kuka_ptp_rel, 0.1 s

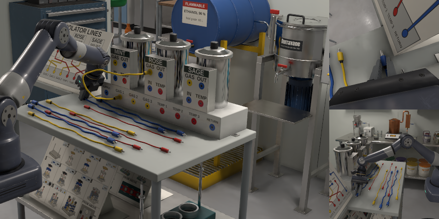R joints -19 63 47 34 61 -82, 656 314 18, 4 52 -85, 100 -7 1, 15. Torso joints 489. Base. Camera -716 -1407 703, 70 64 -32, 68 -73 2

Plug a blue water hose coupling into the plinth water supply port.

PTP_REL {A1 0.08, A2 -1.31, A3 0.46, A4 -0.24, A5 0.75, A6 0.45}
GRIP(0.2)
